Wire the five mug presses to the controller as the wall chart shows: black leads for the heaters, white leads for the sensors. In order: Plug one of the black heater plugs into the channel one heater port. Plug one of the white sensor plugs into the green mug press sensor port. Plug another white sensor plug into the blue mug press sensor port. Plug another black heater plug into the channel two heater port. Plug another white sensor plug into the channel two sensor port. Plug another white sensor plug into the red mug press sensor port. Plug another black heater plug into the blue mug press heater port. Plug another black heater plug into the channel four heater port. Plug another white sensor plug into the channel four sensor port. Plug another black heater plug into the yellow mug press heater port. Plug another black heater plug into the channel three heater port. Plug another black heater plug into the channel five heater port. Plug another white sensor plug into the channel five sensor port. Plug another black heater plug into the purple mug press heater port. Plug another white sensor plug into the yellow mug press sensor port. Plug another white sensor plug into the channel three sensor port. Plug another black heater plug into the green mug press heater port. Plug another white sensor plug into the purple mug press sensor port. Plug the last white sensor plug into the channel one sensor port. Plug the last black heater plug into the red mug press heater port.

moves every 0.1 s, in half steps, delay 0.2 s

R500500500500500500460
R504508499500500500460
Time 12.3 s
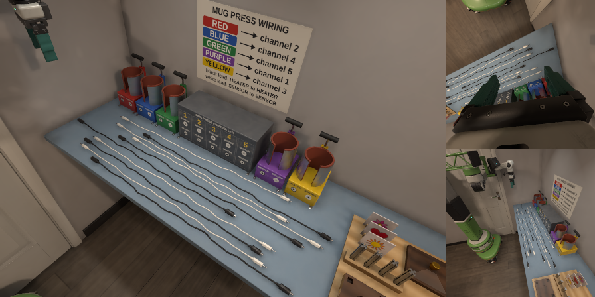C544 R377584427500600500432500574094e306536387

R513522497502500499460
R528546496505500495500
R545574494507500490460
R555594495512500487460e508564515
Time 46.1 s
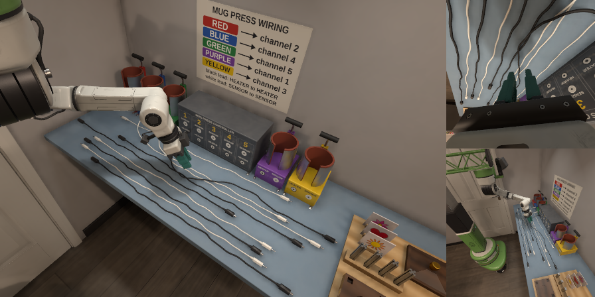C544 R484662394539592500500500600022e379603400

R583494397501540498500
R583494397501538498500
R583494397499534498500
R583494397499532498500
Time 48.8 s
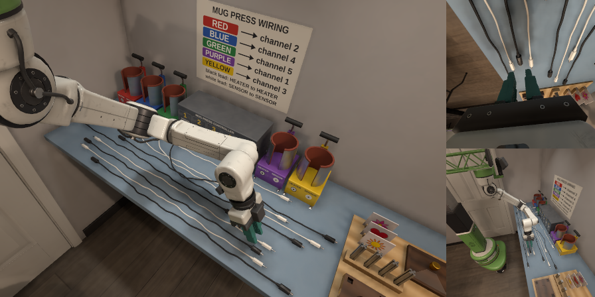C544 R534667335535591477556500583022e445616396

R508556492
R505546497
R502534501
R500522500
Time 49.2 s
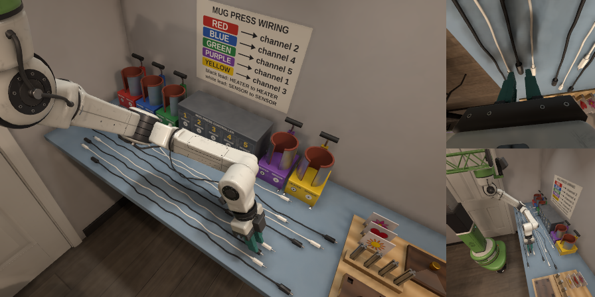C544 R536678334535591477556500583022e446619392

R500510500
hold
hold
R500500500500500500478
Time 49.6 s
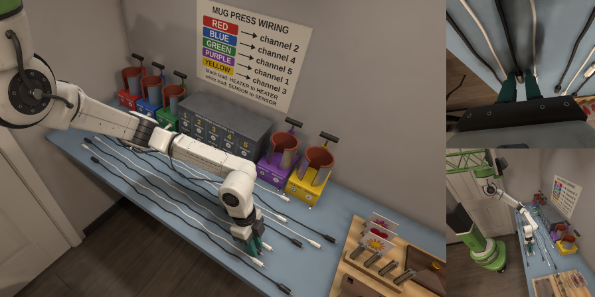C544 R536682334535591476556500583022e446620391

hold
hold
hold
hold
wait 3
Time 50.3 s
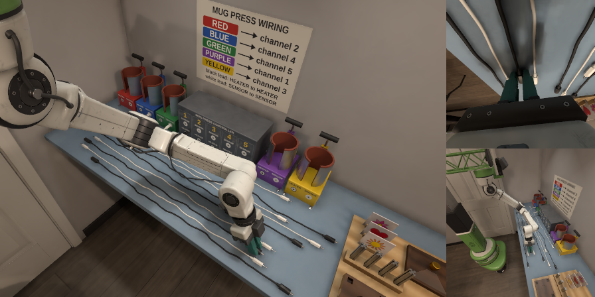C544 R536682334535591476556500583014e446620391

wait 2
R495484503
R487466511500498500500
R474444526500490500500
R465432544500482500500
R455442572500470500500e431484537
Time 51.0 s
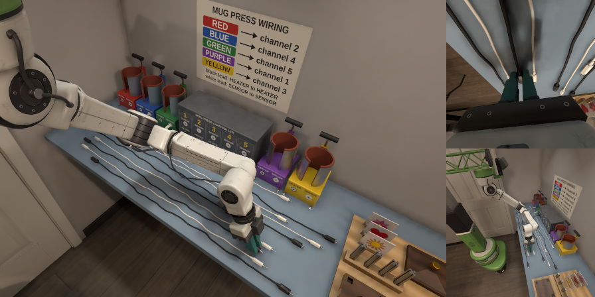C544 R534677336535591477555500584014e442618394

R448460597500462500500
R442478610500454500500
R441488614499448502500
R440494616499442502500
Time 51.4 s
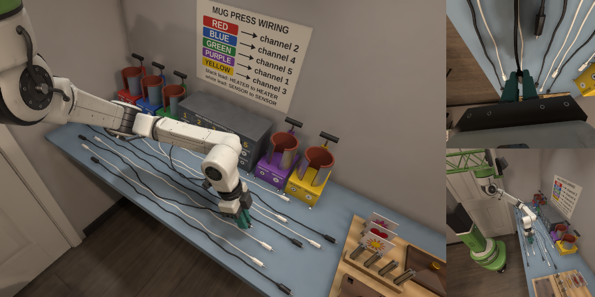C544 R524666353540590486534500594014e424616400

R438498618500438500500
R434500614500438500500
R435502613499438502500
R433502612501438502500e435500480
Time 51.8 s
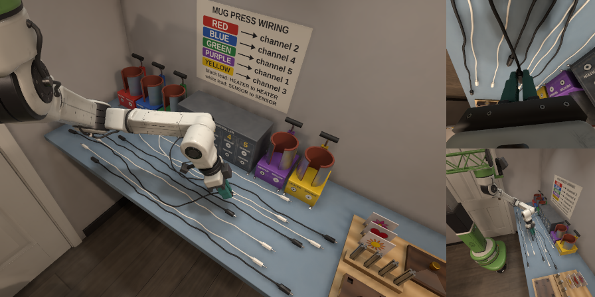C544 R511665377543590504491500600014e404617397

R431502613502438501500e442500477
R430502615502440501500e448502477
R431502613500444500500
R430502609500450500500
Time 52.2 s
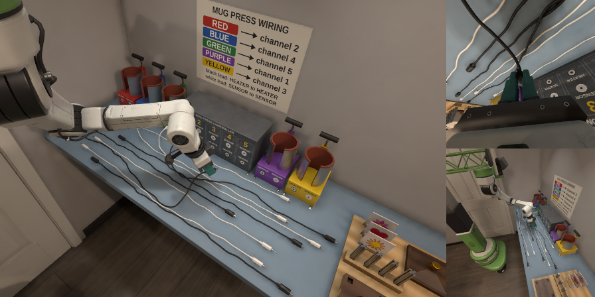C544 R496666402536591522447500585014e391617392

R433502606500458500500
R448508589502470501500
R463516571502478501500
R485532552500486500500
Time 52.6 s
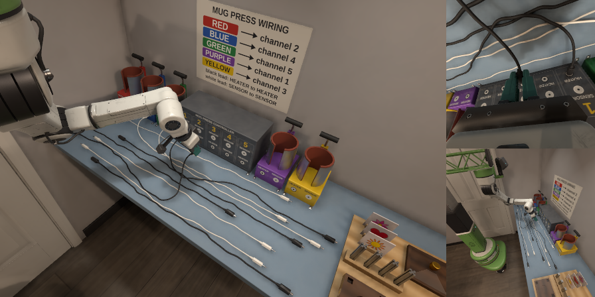C544 R482667425527591533422501562014e384617389

R504542537500494500500
R515530527
R516512523e520496516
R511502513500500500500
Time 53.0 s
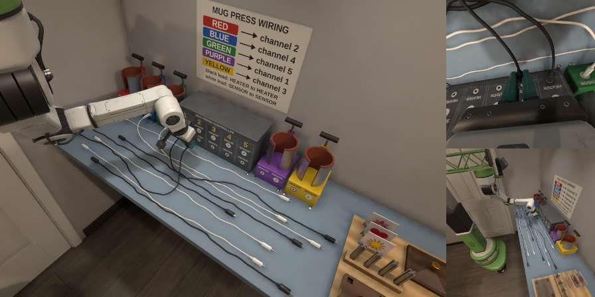C544 R480674435524591535417500555014e387619389

hold
hold
R500500500
hold
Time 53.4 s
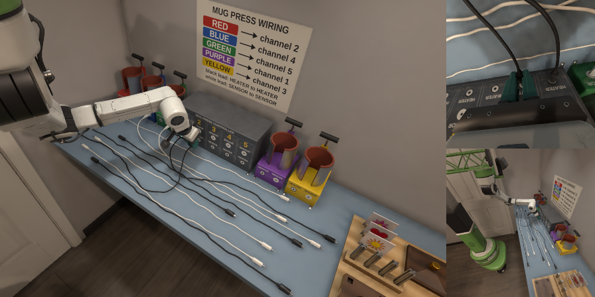C544 R481674438524591535417500555014e388618391

R503498503
R506498508
R507500510
R507500510
R507498510
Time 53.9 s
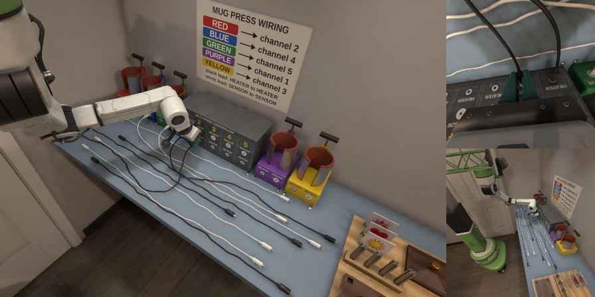C544 R482674439523591535416500555014e390618392

R509498513
R510498515
R512498518
hold
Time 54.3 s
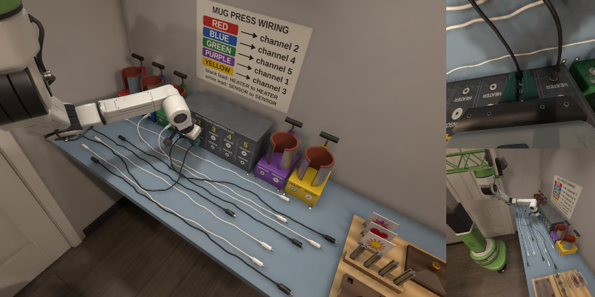C544 R483674440523591534416500555014e392617393

hold
R503498505
R499498498
hold
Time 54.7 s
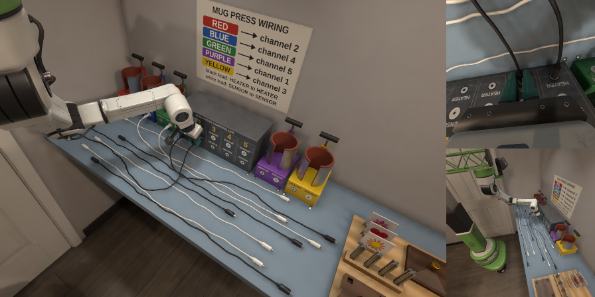C544 R484674441522591534417500555014e392617393

R499498498
hold
hold
R499498498500500500513
hold
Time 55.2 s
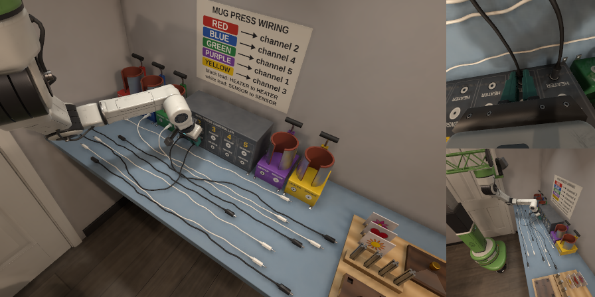C544 R484674441524591535417500555014e391617393

hold
hold
hold
hold
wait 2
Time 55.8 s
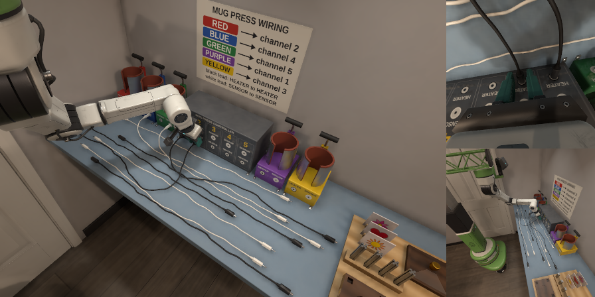C544 R484674441523591535417500555027e391617393

R497494495
R490482485
R486468467500504500495
R487454449499512502500
R513454433499522502500e487484509
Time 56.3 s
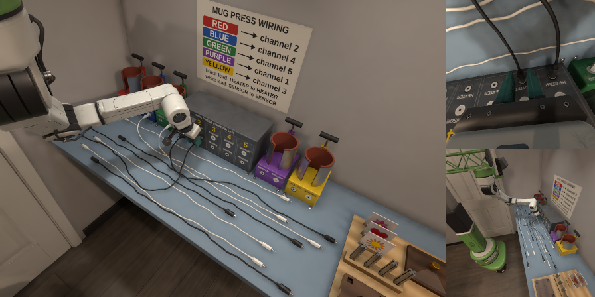C544 R482671437524591535417500556027e388617392

R552466425499532504500e520486524
R584480422501542504500e552490536
R597486421501550504500e568488540
R599488422501556504500e575484542
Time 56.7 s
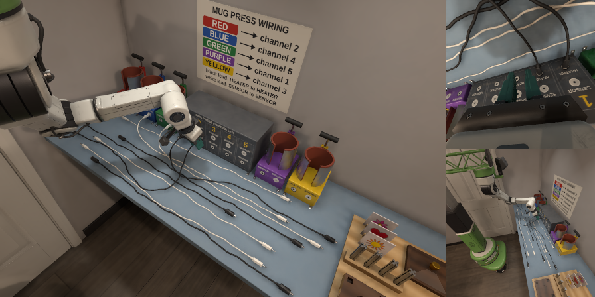C544 R491663422529591529432498573022e392615396

R598488424501558504500e582480542
R596488423501560504500
R596488425501562504500
R599488430503562503500
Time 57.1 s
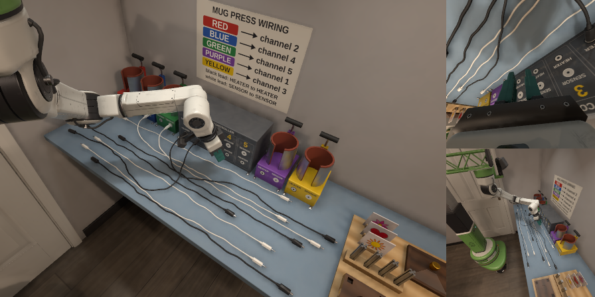C544 R512661406535592516468496595022e409611405

R601490435503562503500
R608492443503558503500e615464514
R615494453504554501500e622462503
R616496466504548501500e619466490
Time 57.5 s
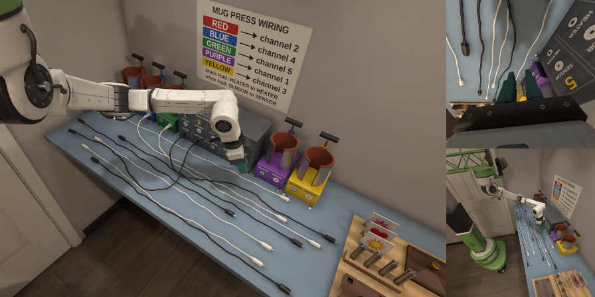C544 R534659392536593502513493599022e432604409

R613498476502540501500e614470478
R597506482502530501500e596478471
R573516485501516498500e571490470
R547526486501506498500
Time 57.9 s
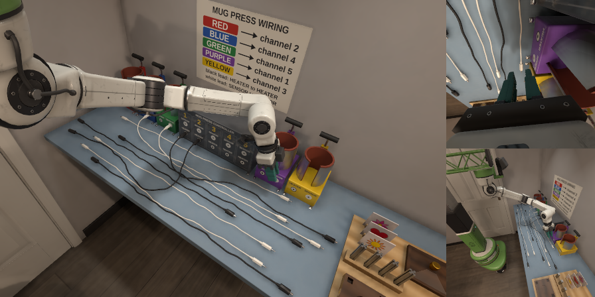C544 R558659386534594493543492590022e457597405

R529530492
R516524494
hold
hold
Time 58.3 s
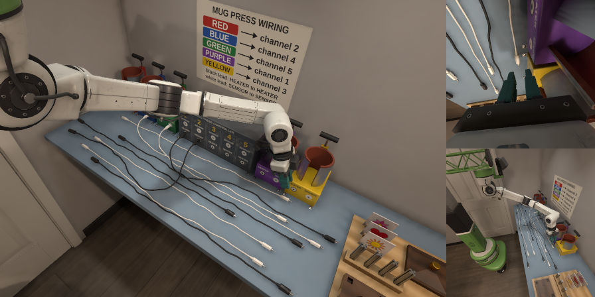C544 R566665383534594492545492589022e465598400

hold
R500512500500502500496
R502528499500504500500
R505546495500508500500
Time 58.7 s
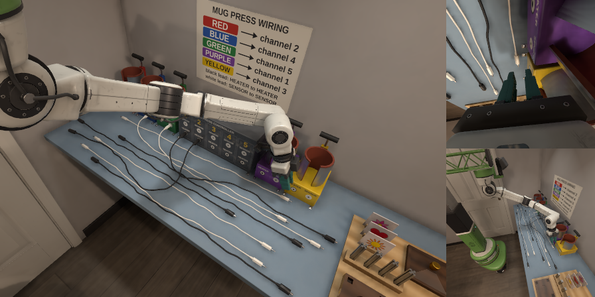C544 R566666383534594492546491588022e465599400

R507554496500510500500
R505554497
R502546499
R500534500
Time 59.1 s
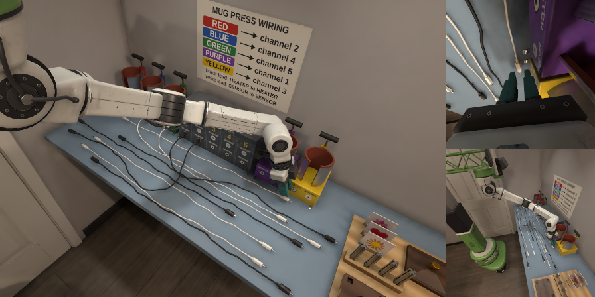C544 R567677382533594490551492586018e467603395

R500522500
R500510500
hold
hold
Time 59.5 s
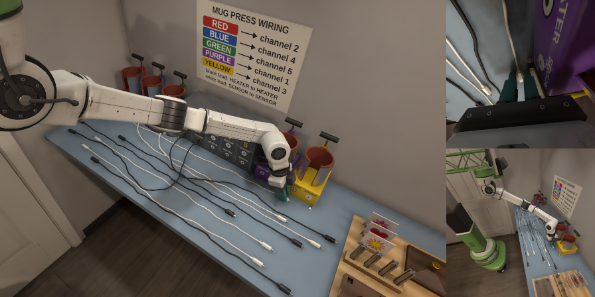C544 R567682382533594490550492586018e468605393

R500500500500500500482
hold
hold
hold
hold
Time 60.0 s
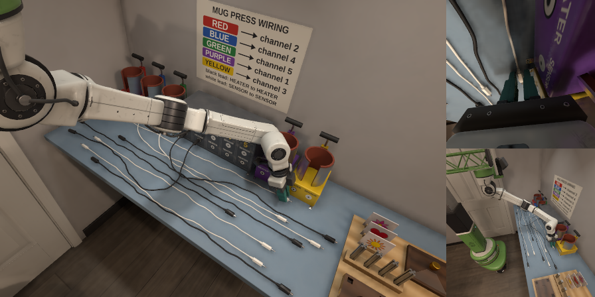C544 R567682382533594490550492586012e468605392

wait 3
R490486497
R479472494e474492526
R461452491500492500500
R442440492500482500500
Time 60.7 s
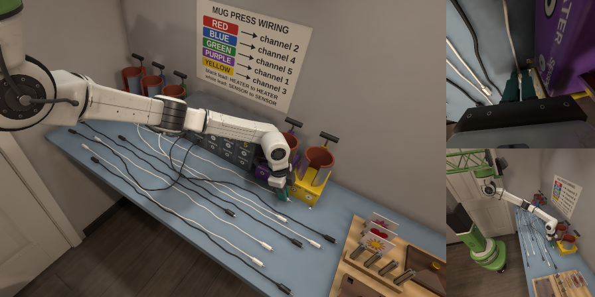C544 R566680382534594490550491586011e465604395

R422442503498472501500
R406454517497464503500
R395470535497454503500e396512531
R391480548496446501500e390516521
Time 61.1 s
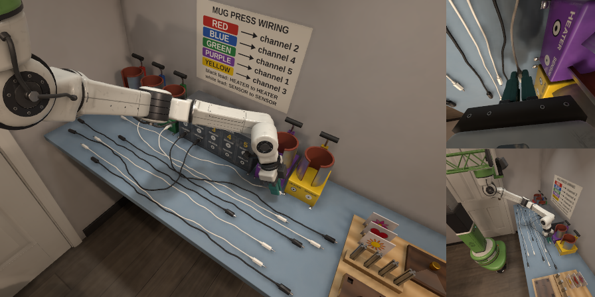C544 R552669382535594495536492593011e449605404

R392486557496442501500e391518511
R398488560496440501500
R403488564498440501500
R406486569498440501500
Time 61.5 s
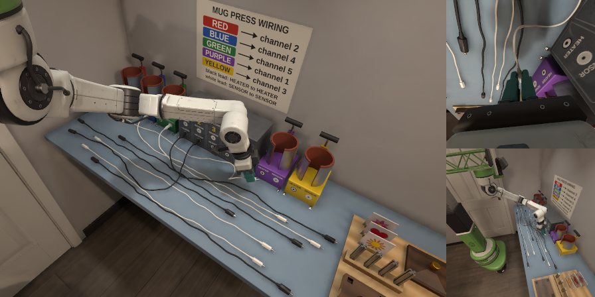C544 R530665392535594506498494600011e425609406

R405486571496440501500e416510487
R404486575496440501500e419508485
R402486576498442499500e422508480
R400486574498444499500e424506476
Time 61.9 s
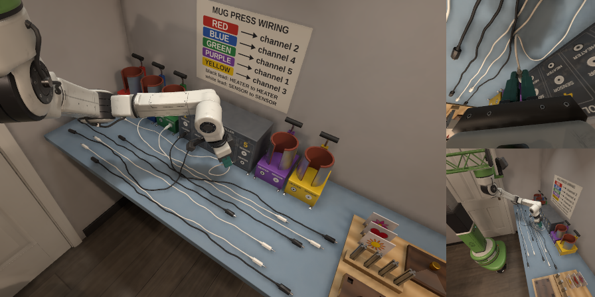C544 R509662406530594518455497589011e407611403

R400486574498450499500e428500476
R405486571498458499500e434496477
R422490563498468499500e447496481
R444498553498480499500e464496488
